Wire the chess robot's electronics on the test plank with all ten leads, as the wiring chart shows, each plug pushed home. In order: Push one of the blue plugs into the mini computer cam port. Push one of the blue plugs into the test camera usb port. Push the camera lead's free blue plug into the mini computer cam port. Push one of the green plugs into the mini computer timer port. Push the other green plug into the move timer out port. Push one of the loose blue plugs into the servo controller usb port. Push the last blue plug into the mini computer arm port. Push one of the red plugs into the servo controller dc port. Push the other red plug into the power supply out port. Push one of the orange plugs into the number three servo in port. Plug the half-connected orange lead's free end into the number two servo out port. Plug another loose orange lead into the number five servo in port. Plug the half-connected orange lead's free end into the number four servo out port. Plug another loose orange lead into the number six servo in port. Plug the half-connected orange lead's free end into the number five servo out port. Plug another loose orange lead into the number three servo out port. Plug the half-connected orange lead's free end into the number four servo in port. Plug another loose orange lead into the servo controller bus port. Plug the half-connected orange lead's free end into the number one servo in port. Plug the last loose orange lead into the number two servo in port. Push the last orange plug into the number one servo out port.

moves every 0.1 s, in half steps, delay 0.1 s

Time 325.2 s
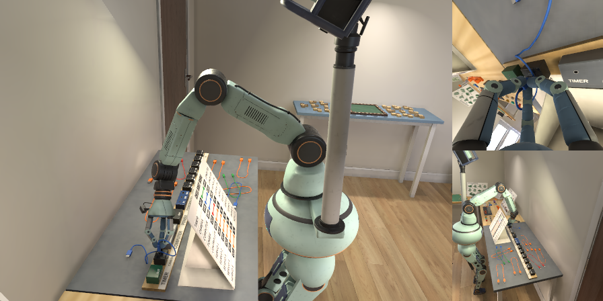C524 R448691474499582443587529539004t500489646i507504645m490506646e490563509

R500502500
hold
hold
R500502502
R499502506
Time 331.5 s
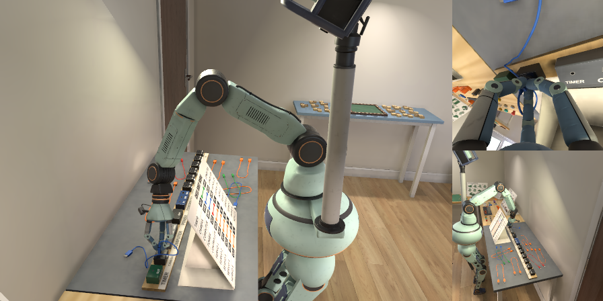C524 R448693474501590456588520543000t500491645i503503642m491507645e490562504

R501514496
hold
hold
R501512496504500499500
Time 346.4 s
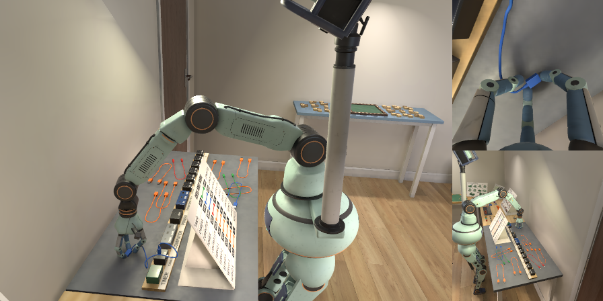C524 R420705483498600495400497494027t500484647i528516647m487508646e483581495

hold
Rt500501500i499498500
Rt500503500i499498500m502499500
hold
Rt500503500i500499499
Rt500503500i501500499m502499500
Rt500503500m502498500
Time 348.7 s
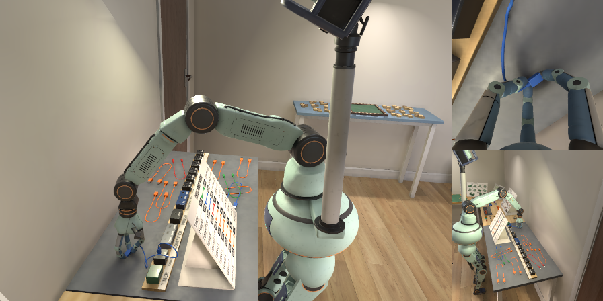C524 R420704483498600495400498495021t500491647i532520647m492505648e483581495

hold
hold
R500502500485500508500
R503502503470500513500
R504500507467500516500
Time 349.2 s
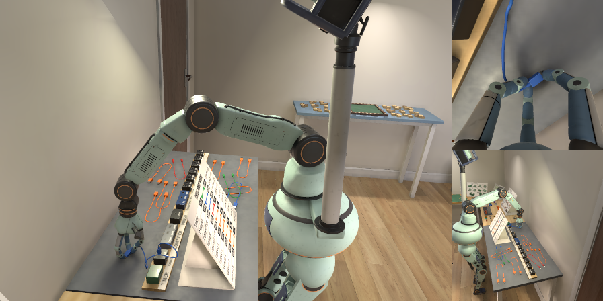C524 R420704483494599488400494495020t500492647i531519647m492506648e483579499

R503500505467500516500
R503500505467500516500
R504500507467500516500t500499499i499499500
R504500507467500518500
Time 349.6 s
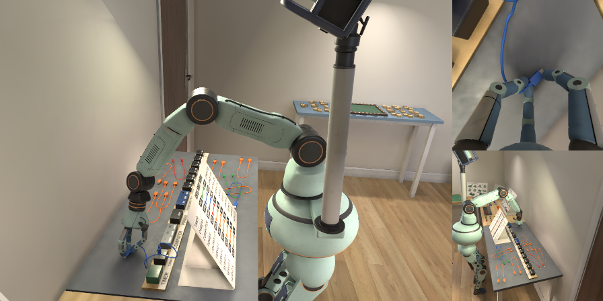C524 R421704483483592465402481498019t500493647i531519647m494506647e483577507

R501500506467500518500m501500499
R499500504480500511500i500499500m501500500
hold
R500500498498500500500m501500500
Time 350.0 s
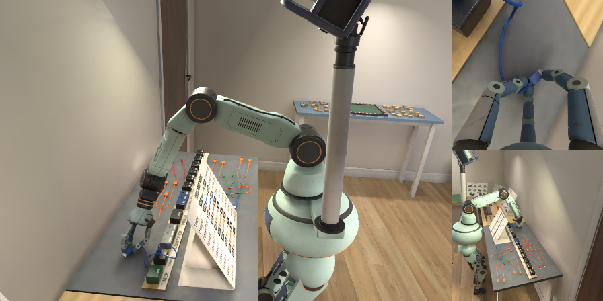C524 R421704484474582449404471502019t500491646i530518647m494506647e483579513

hold
hold
Ri498499501
hold
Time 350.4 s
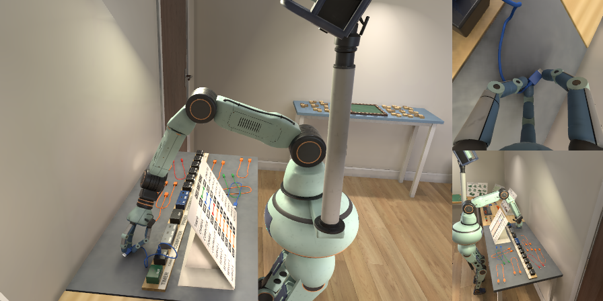C524 R421704484474582449404471502018t500491646i529517648m494506647e483579513

hold
Ri498499501
Ri498499501
Ri497498500
Ri497498500
Ri496498499
Ri496498500
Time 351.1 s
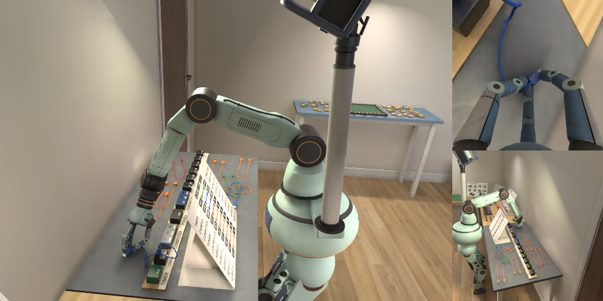C524 R421704484474582449404471502015t500491646i526515648m494506647e483579513

Ri496498499m502500499
Rt500501500
Rt500503500i497498499
Rt500501500i494496498m502497499
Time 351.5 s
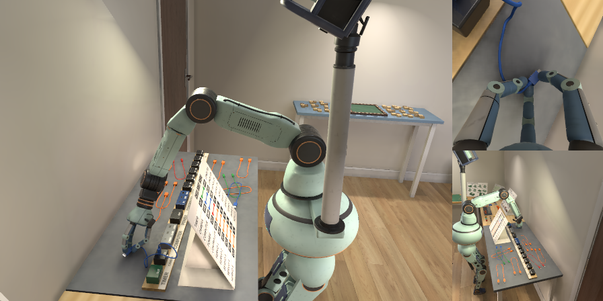C524 R421704484474582449404471502014t500492647i525514648m494506647e483579513

Rt500504498i490494496m506494496
R500498500t500505497i488493495m508493495
R500496500
R500494500
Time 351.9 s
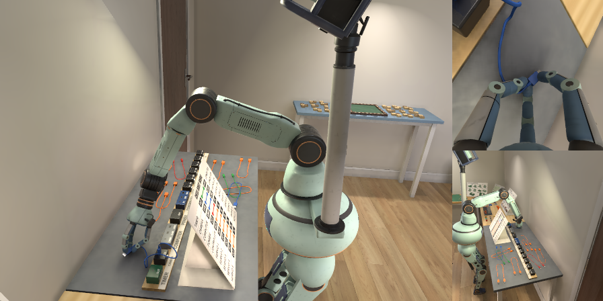C524 R421703484474582449404471502011t500492646i523514648m495503646e483579513

R500494500
R500494500
R500492500
R500492500
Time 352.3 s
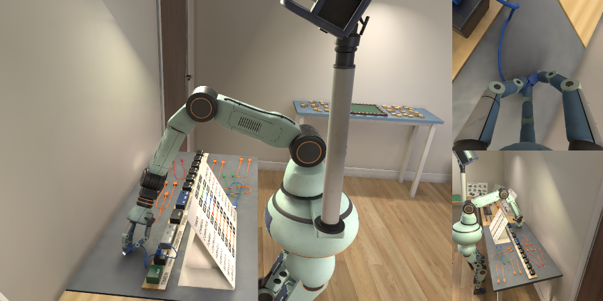C524 R421702484474582449404471502011t500492646i523514648m495503646e483578513

R500490500
R500490500
R500492500
R500496500
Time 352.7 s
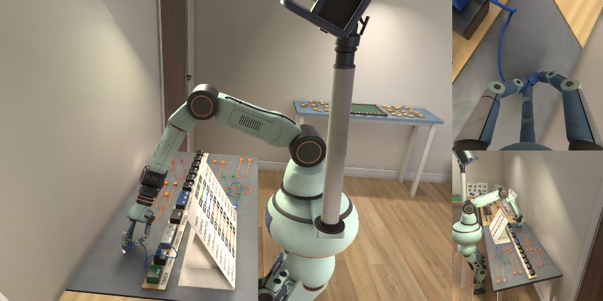C524 R421700484474582449404471502011t500492646i523514648m495503646e484576513

hold
hold
R500470500499502496500
R505444503498508490500
R514442509494520473500
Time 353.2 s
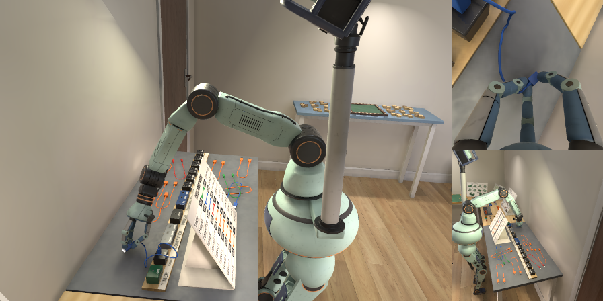C524 R421695484475582449404473504011t500492646i523514648m495502646e486571513

R526454514488530456500
R529468520490536447500i488492495m508496495
R532478521493538444500t500506497i487492495m509495495
R531484517495538444500t500507496i486491494m510495494
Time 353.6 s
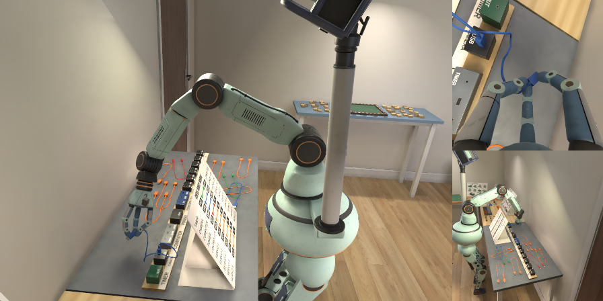C524 R427687487490584447404506527011t500492646i523514648m495502646e488567515

R529484518497538443500
R527486518501536442500
R526486516505536441500
R526486514509536442500
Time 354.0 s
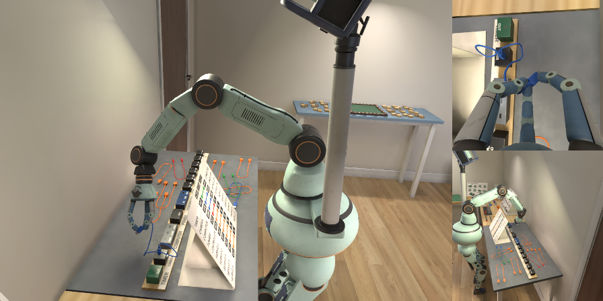C524 R434683491512583446426543551010t500493646i523514648m496502646e487570517

R526486514512536444500
R528488516514534443500
R528486516517534443500
R531484517522534444500
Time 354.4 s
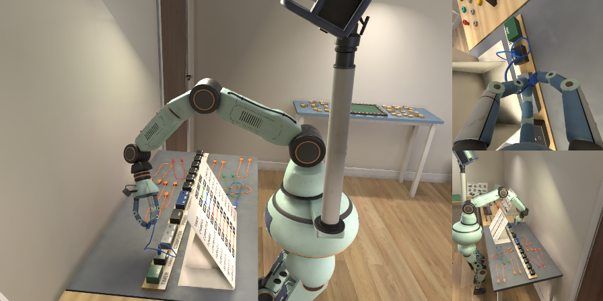C524 R441680495532579448465561571010t500493646i523514648m496502646e485575519

R533486519524532445500
R538494520525530447500
R540506521527530450500
R526530514519520467500
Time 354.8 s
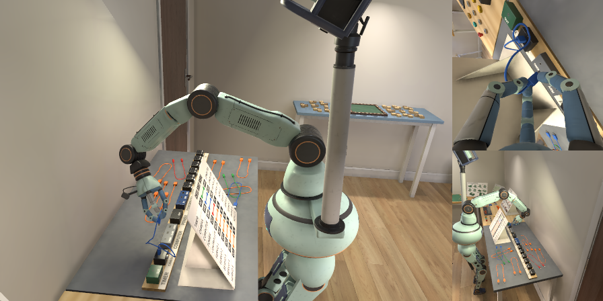C524 R449678499551571451508552585010t500493646i523514648m496502646e483579520

R510548506509508486500
R502538500503502495500t500505498i488492495m508496496
Rt500504498i490493495m507497496
hold
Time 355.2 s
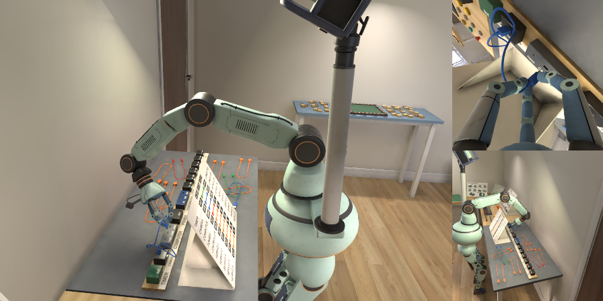C524 R451685500555568452520545587010t500492646i523514648m496502646e481586520

hold
R504510501500500508500
R508520500499502515500
R506516501
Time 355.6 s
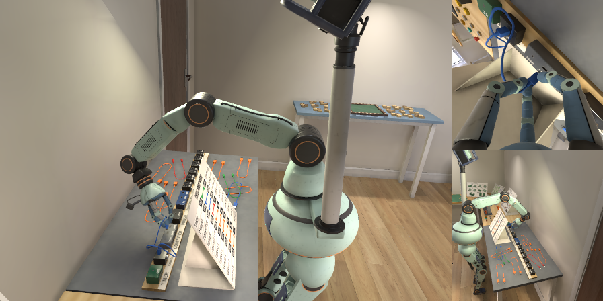C524 R452686500552571452518546587010t500492646i523514648m496502646e482583520

R502508501
hold
hold
hold
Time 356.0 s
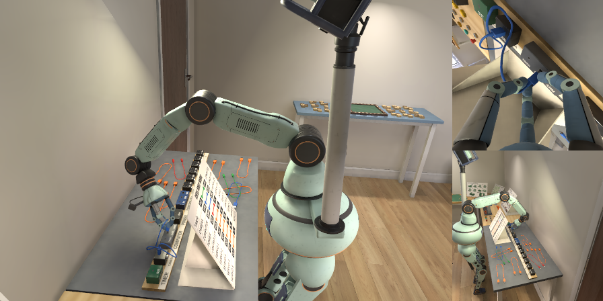C524 R452688500550572452517546587010t500492646i523514648m496502646e482583521

R500502498
R498504499
R498506499
R500506500
hold
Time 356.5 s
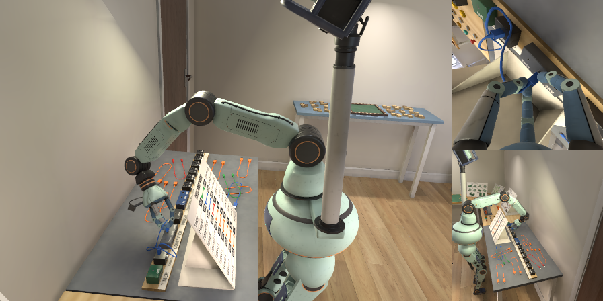C524 R452689500550572452517546587010t500492646i523514648m496502646e482584521

hold
R502502500503500505500t500507497i487492495m509495495
R502502500508500508500t500508496i485491493m511494493
R501502498511500512500t500507497i487492495m509496495
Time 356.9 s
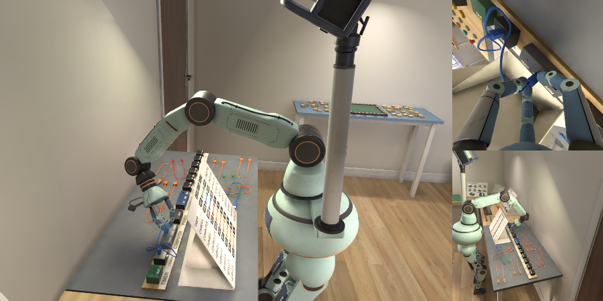C524 R452689500548574453516545588010t500492646i523514648m496501646e483582520

R501502498513500513500t500506497i488492495m508497495
R502500500513500513500t500507497i488492495m509496495
R500502500513500513500t500508496i486491494m511495494
R500502500511500512500t500509496i486491493m511495493
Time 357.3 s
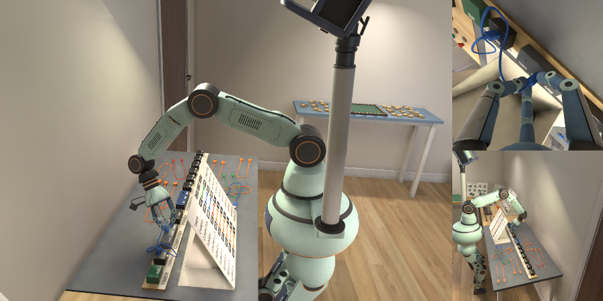C524 R452690500541582460512539591009t500491646i521511647m495501646e485574517

R502502501511500510500
hold
hold
Ri490497496
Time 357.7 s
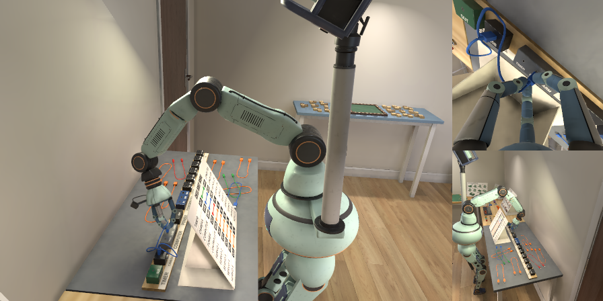C524 R452689500536586465510534593006t500491646i519508645m495502646e486571516

hold
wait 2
R501506504
R499506504502500501500
R499508504505500503500
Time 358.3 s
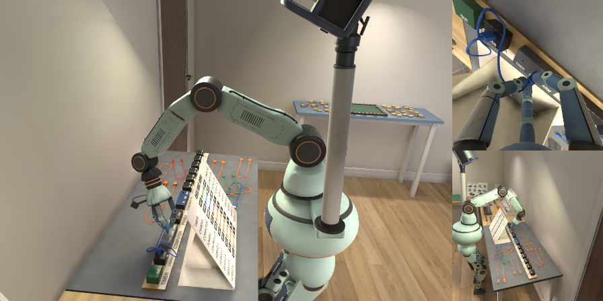C524 R452689500536587465510534594005t500492646i518507645m496501646e486570516

R501508504505500503500
R501510504503500503500
R501510504502500501500
hold
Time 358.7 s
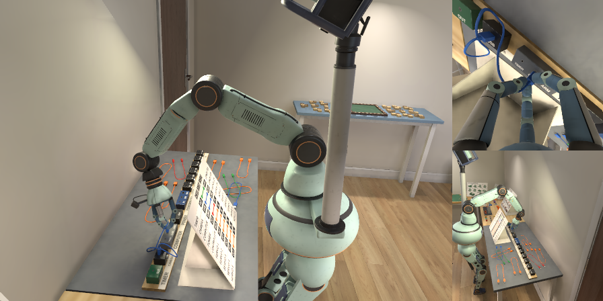C524 R452690500534588466509532594005t500491646i518506645m496501646e487569516

hold
R499510504
hold
R499510504
R499512504
